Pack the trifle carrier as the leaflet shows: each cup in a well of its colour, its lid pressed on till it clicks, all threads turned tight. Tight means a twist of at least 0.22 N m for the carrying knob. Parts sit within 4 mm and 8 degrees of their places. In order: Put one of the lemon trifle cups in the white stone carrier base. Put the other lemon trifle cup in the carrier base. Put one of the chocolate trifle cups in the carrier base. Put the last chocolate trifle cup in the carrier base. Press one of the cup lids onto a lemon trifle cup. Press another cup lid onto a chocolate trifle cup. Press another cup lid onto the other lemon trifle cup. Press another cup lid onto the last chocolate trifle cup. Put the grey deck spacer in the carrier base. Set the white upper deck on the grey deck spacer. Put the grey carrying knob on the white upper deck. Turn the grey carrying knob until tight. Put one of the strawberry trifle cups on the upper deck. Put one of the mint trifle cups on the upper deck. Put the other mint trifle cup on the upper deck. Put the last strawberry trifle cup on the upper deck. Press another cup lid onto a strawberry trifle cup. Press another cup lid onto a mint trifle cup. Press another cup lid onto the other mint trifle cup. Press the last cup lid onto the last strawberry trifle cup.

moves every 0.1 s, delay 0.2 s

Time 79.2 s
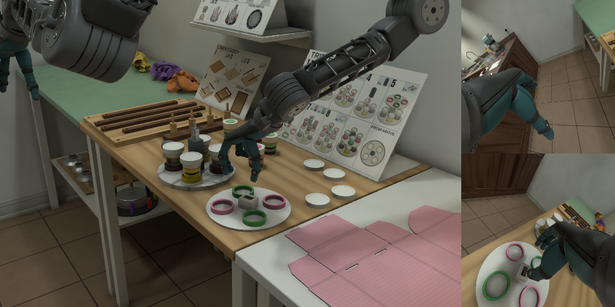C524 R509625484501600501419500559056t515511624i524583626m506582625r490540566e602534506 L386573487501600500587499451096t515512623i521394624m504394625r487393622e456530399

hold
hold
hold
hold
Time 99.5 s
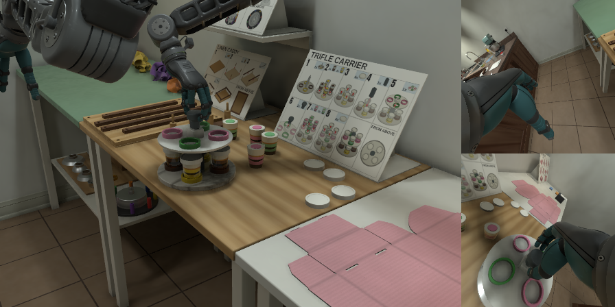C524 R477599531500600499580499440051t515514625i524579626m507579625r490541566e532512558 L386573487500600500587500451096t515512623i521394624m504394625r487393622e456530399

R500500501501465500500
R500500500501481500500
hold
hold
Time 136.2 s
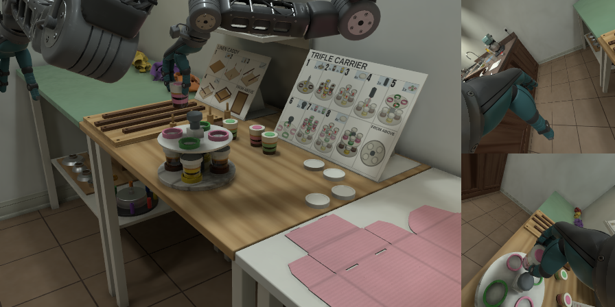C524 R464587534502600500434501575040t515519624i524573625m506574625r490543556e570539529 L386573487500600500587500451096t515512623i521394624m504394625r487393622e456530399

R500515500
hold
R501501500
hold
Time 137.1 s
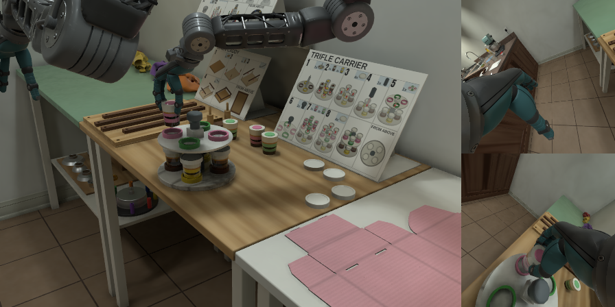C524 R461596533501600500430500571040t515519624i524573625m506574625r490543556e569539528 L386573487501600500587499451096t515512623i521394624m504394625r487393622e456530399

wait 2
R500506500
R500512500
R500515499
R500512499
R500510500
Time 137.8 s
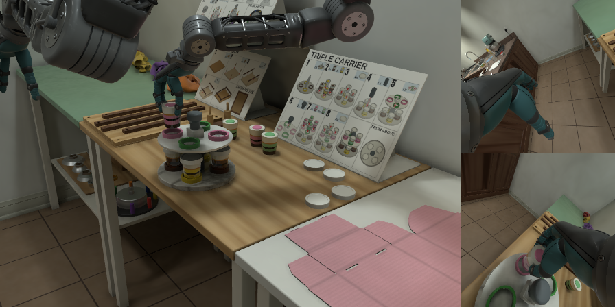C524 R461599534501600500430500571040t515519624i524573625m506574625r490543556e569539528 L386573487501600500587499451096t515512623i521394624m504394625r487393622e456530399

R500508500
R500507500
R500505499
hold
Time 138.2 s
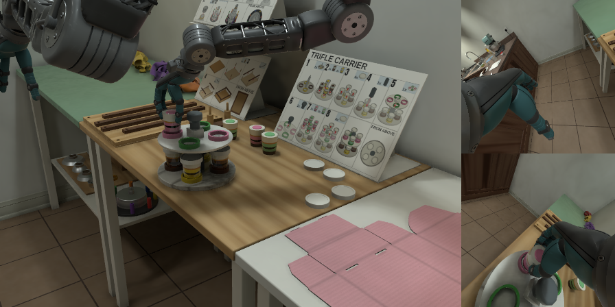C524 R461603534501600500430500571040t515519624i524573625m506574625r490543556e568540527 L386573487501600500587500451096t515512623i521394624m504394625r487393622e456530399

R501501500
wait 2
Rt500511498i499495499m500495499
R500500500t499500500i500499500m500499500
Rt500498500i500502500m500502500
Rt500496500i500504500m500504500
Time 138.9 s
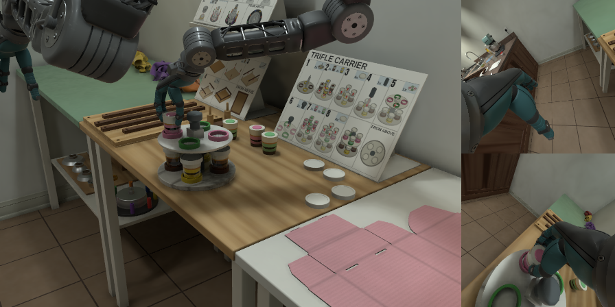C524 R461604533501600500430500571041t515518624i524574625m506575625r490543556e569540527 L386573487501600500587500451096t515512623i521394624m504394625r487393622e456530399

Rt500491500i500511500m500510500r500499502
R500498500t500488500i500514500m500512500r500499505
R501487501t500492500i500510500r500498506
R502476504i500504500r500499506e504496510
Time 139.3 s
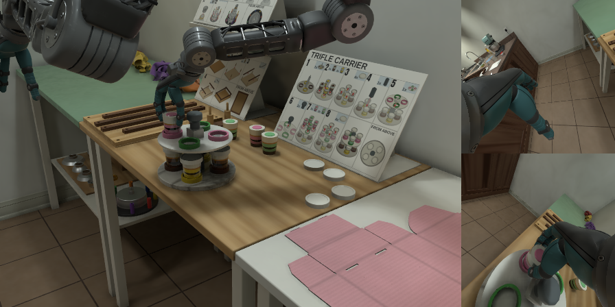C524 R461604533501600500430500571056t515511624i524582626m506582626r490542557e569540527 L386573487501600500587499451096t515512623i521394624m504394625r487393622e456530399

R508469515r500499505
R516470528
R525480540
R529490546
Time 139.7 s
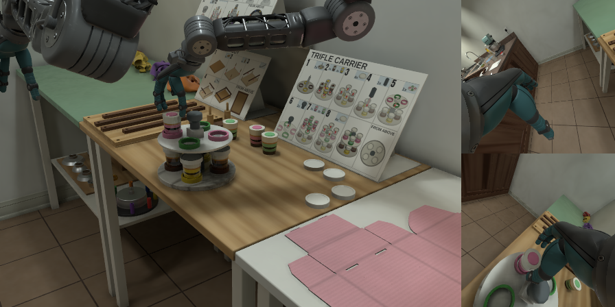C524 R464594537500600500430500571068t515505624i524589626m506588625r490540565e573537532 L386573487500600500587500451096t515512623i521394624m504394625r487393622e456530399

R530497549
R530500550e528476527
R530506550
R530511549
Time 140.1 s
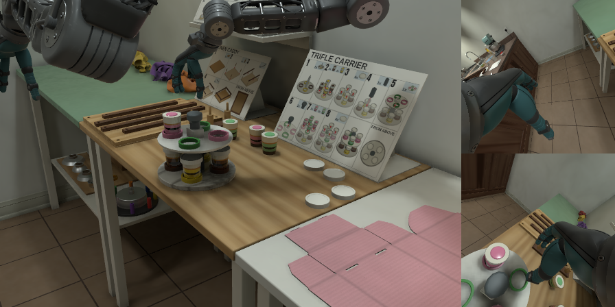C524 R475590556500600500430500571068t515505624i524589626m506589625r490540566e585529543 L386573487501600500587499451096t515512623i521394624m504394625r487393622e456530399

R529519545
R526526544
R525533541
R523537537
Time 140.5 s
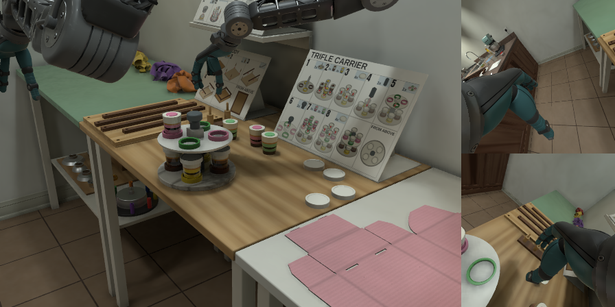C524 R487595575500600500430500571068t515505624i524589626m506589625r490540566e592521549 L386573487501600500587500451096t515512623i521394624m504394625r487393622e456530399

R521540532
R517539527
R512532521
R509522515
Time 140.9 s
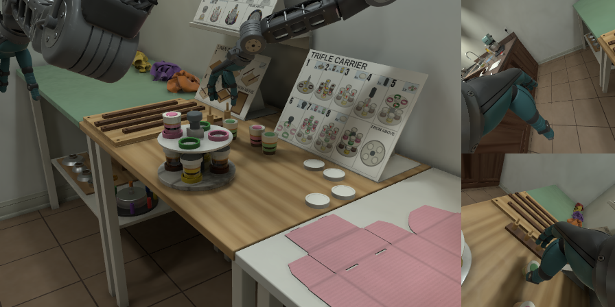C524 R497612591500600500430500571068t515505624i524589626m506589625r490540566e591522550 L386573487501600500587500451096t515512623i521394624m504394625r487393622e456530399

R505512508
hold
hold
hold
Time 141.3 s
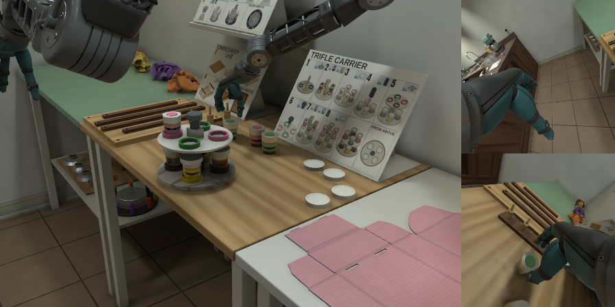C524 R499619595500600500430500571068t515505624i524589626m506589625r490540566e589523549 L386573487500600500587500451096t515512623i521394624m504394625r487393622e456530399

R500511500t500506500i500496500m500495500
R500523499
R500528499t500506500i500496500m500495500
R500523500500499500500t500505500i500495500m500495500
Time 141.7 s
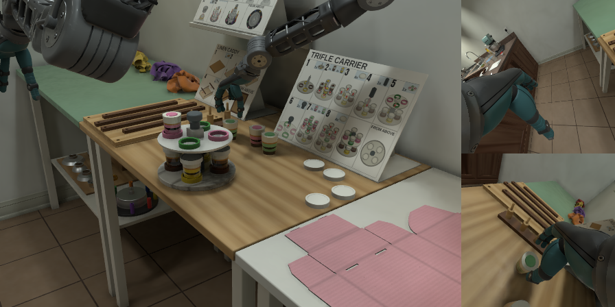C524 R499623595500600500430500571061t515509624i524585626m506585625r490540566e587525548 L386573487501600500587500451096t515512623i521394624m504394625r487393622e456530399

R500515500t500504500m500495500
R500508500t500504500i500495500m500495500
R500503500t500504500i500495500m500495500
Rt500504500i500495500m500495500
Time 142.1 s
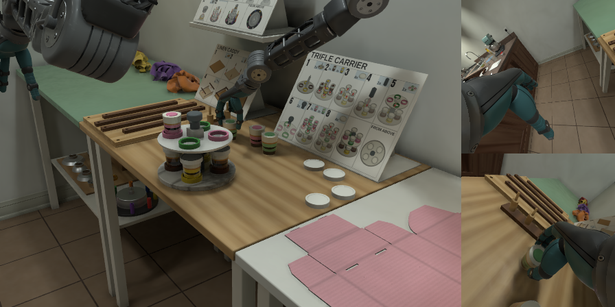C524 R499630595500600500429500571050t515514624i524580626m506579626r490540566e582528546 L386573487500600500587500451096t515512623i521394624m504394625r487393622e456530399

Rt500504500i500494500m500495500
Rt500504500i500494500m500499500
Rt499500500i500499500m500499500
Rt500508499i499497499m500495498r500500499
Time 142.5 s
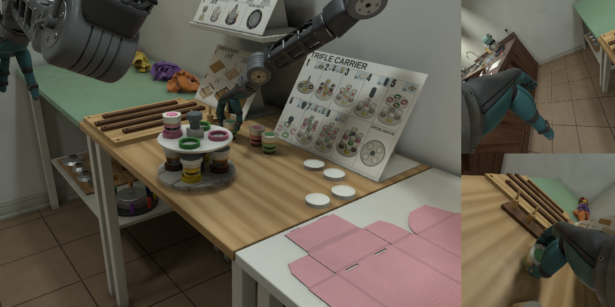C524 R499630595500600500429500571043t515517624i524575626m506575626r490540566e582528546 L386573487501600500587500451096t515512623i521394624m504394625r487393622e456530399

Rt501517497i499493498m500491497r500500497
R500499500t502523495i499490498m500489497
R499491497i499490498r500500497
R497481493i499489498m500489497r500500497
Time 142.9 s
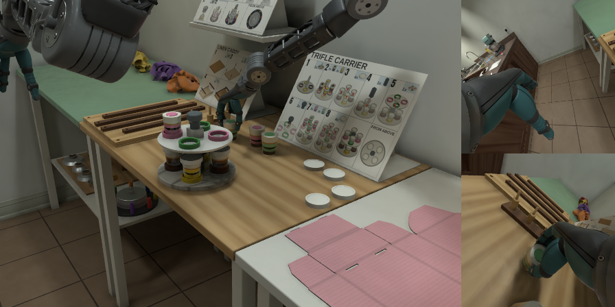C524 R499630595500600500429500571041t515518624i524574625m506574625r490540564e582528546 L386573487501600500587499451096t515512623i521394624m504394625r487393622e456530399

R494471487e517491505
R491464481r500500497e519489505
R490458477e519489504
R490456474r500501497e517490503
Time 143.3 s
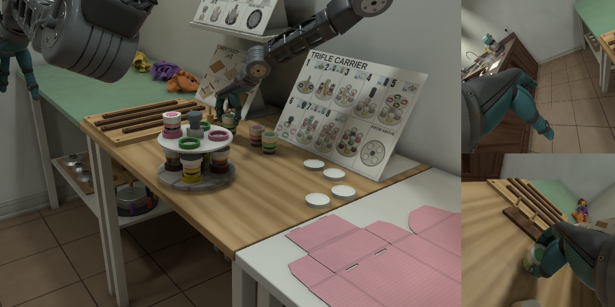C524 R498622591500600500429500571039t515519624i524573625m506574625r490540560e588525547 L386573487501600500587499451096t515512623i521394624m504394625r487393622e456530399

R488457472e513492503
R487460470e509495501
R485466464r500501499e503501497
R483474460e498507492
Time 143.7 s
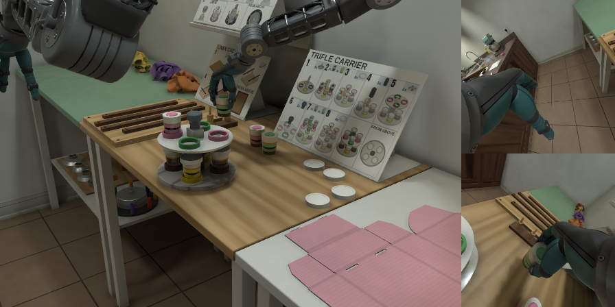C524 R493604580500600501429500571038t515519624i524573625m506573625r490541557e594522548 L386573487501600500587499451096t515512623i521394624m504394625r487393622e456530399

R481485455e492514486
R480494453r499501499e487519481
R481499454e486520479
R483500459e486518480
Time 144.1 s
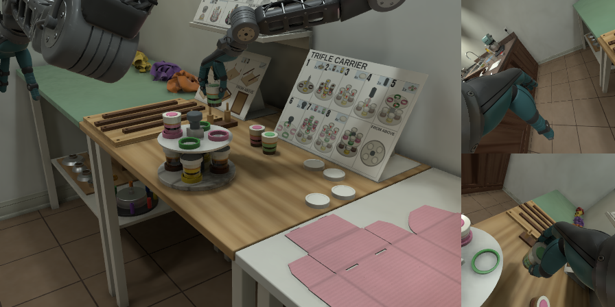C524 R485595561501600500429500571038t515519624i524573625m506573625r490542556e592526542 L386573487501600500587500451096t515512623i521394624m504394625r487393622e456530399

R487500469e488513484
R491500478e491508489
R495500489
hold
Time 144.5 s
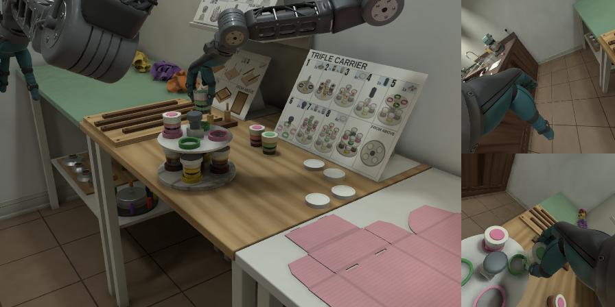C524 R480595548501600500429500570038t515519624i524573625m506573625r489543556e587532536 L386573487500600500587500451096t515512623i521394624m504394625r487393622e456530399

hold
hold
R500510500
R500520499
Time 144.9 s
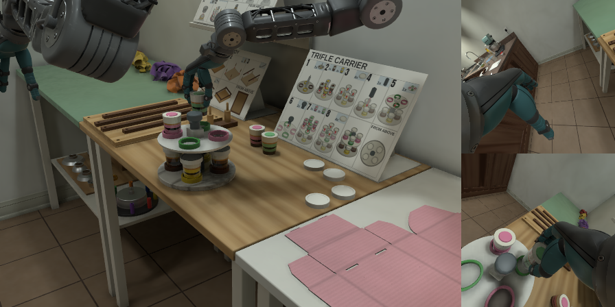C524 R479595547501600500429500570038t515519624i524573625m506573625r489543556e587532535 L386573487501600500587500451096t515512623i521394624m504394625r487393622e456530399

R500521499
R500515500
R500510501
R500508500
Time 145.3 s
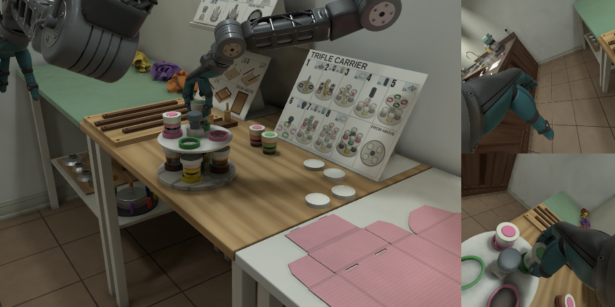C524 R479603546501600500429500570038t515519624i524573625m506573625r489543556e586534533 L386573487501600500587499451096t515512623i521394624m504394625r487393622e456530399

R500506500
R500505500
R501503500
hold
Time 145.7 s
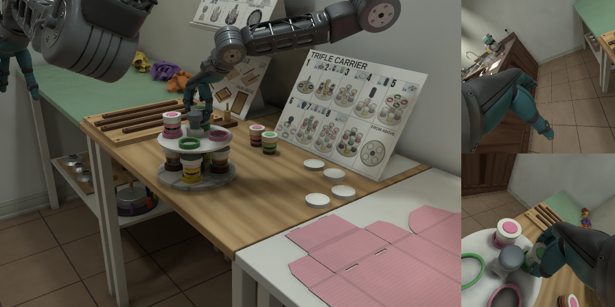C524 R479606546501600500429500570038t515519624i524573625m506573625r489543556e585534532 L386573487501600500587500451096t515512623i521394624m504394625r487393622e456530399

R501501500500501500500
hold
hold
Rt502516497i498492499m500493499
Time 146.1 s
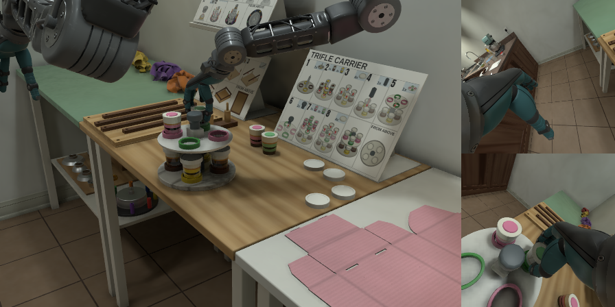C524 R479606546500600500430500571038t515519624i524572625m506573625r489543556e585534532 L386573487501600500587500451096t515512623i521394624m504394625r487393622e456530399

R500500500t501505500i499497500m500497500
Rt500499500i500501500m500501500
Rt500497500i500503500m500503500
Rt500496500i500505500m500505500
R500498500t500486500i500516500m500515500r500498504
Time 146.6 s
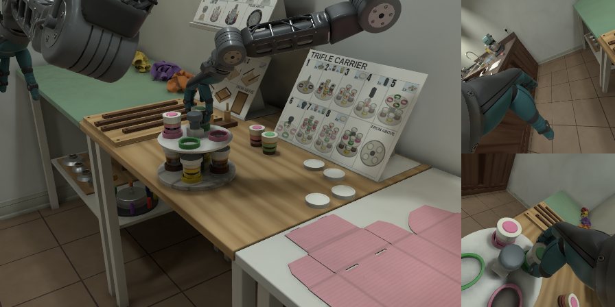C524 R479606547501600500430500571042t516517624i524574625m506574625r489543556e585534532 L386573487501600500587500451096t515512623i521394624m504394625r487393622e456530399

R500488500t500489500i500513500m500512500r500499505
R501478500500502500500i500508500r500500506
R506472503500508500500r501499506e507497503
R513473505500514500500
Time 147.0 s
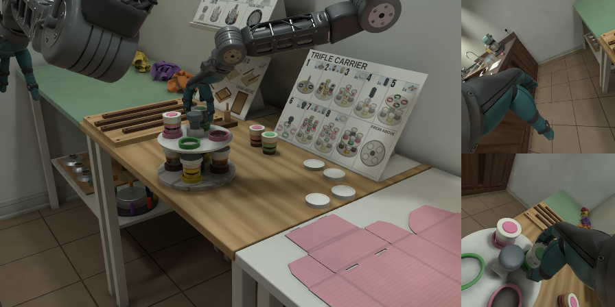C524 R479601546500600500430500572068t515505624i524589626m506588625r489542561e586534533 L386573487501600500587500451096t515512623i521394624m504394625r487393622e456530399

R524483510500518500500i499499500r500499503
R531495512500519500500
R536502514500519499500r500500501
R536503514500519499500
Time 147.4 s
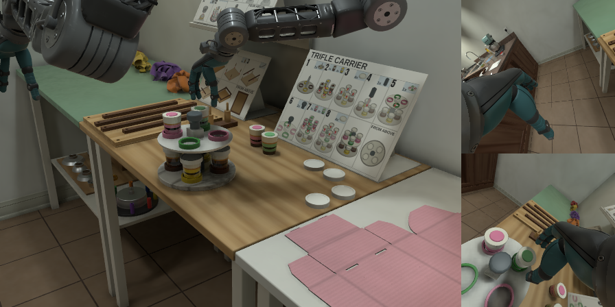C524 R488594550500600500448500585068t516505624i524588626m506588625r490540565e592533530 L386573487501600500587499451096t515512623i521394624m504394625r487393622e456530399

R535504514500519500500
R535507513500519500500
R534511513501519500500e514496488
R533515513501519499500
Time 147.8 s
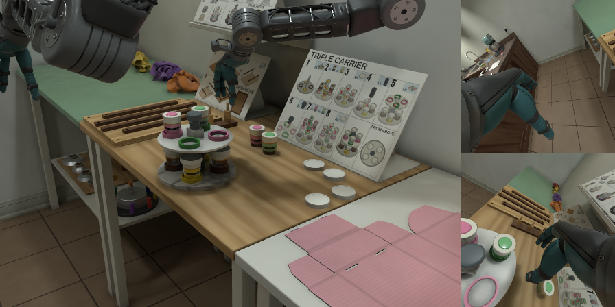C524 R501595555500600500469500595068t516505624i523588626m506588625r490540566e600531525 L386573487501600500587499451096t515512623i521394624m504394625r487393622e456530399

R531518513500519499500
R529522512500519500500
R527525510500519500500
R526527510500519500500
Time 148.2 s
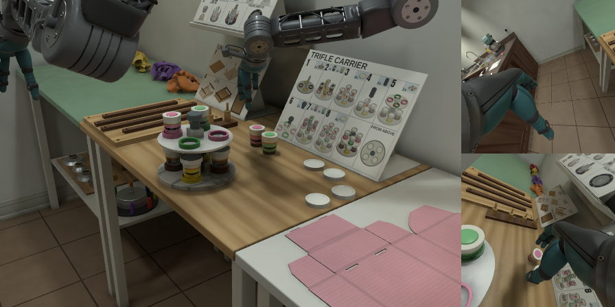C524 R515603560500600500499500600068t516505624i523588626m506588625r490540566e603531519 L386573487501600500587499451096t515512623i521394624m504394625r487393622e456529399

R523528509500519500500
R522528508501517499500e491507490
R516523506501514499500
R512517506500510500500
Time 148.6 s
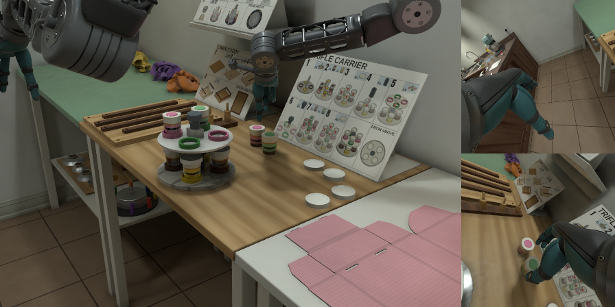C524 R524613564500600500523500597068t516505624i523588626m506588625r490540566e601534513 L386573487501600500587499451096t515512623i521394624m504394625r487393622e456530399

R506510503500505500500
R503504501500502500500
R500500500
hold
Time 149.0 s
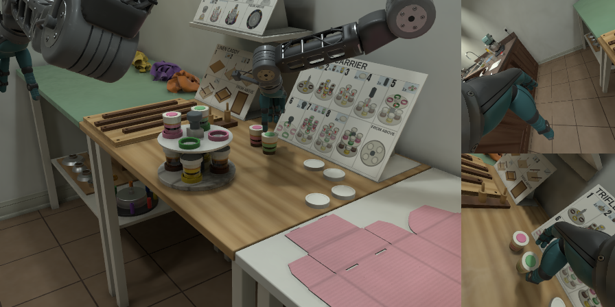C524 R528619565500600500534500594068t516505624i523588626m506588625r490540566e599535512 L386573487501600500587500451096t515512623i521394624m504394625r487393622e456530399

R500501500t499506500i500496500m500495500
R500511500
R500522500t500505500i500496500m500495500
R500526500t500505500i500496500m500495500
